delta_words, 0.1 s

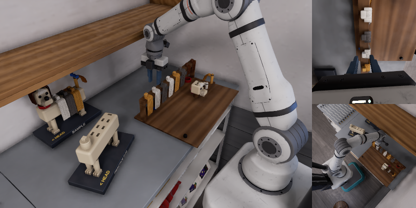R -19 520 879, -3 100 1, 86 3 -52, 32. Base. Camera 699, -1 60 80, 100 2 0

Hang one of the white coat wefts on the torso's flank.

R right 34 down 1 away 49 cw 2
